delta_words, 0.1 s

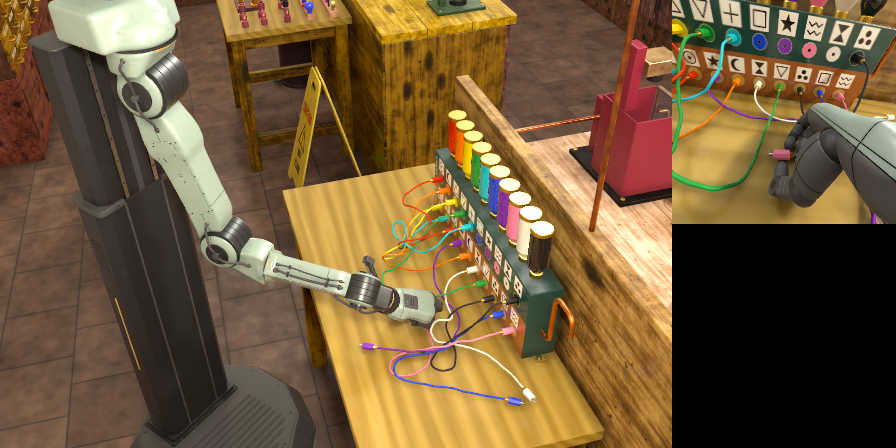R 119 1324 1325, 2 90 44, 100 0 -4, 13, tips 23 34 129, 23 80 131, 8 52 89, -14 48 80. Base. Camera 1331, -4 61 79, 100 6 0

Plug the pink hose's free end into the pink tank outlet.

R right 3 down 4 ccw 7 close 1t500500500i500500500m500500500r500500500 B500500500
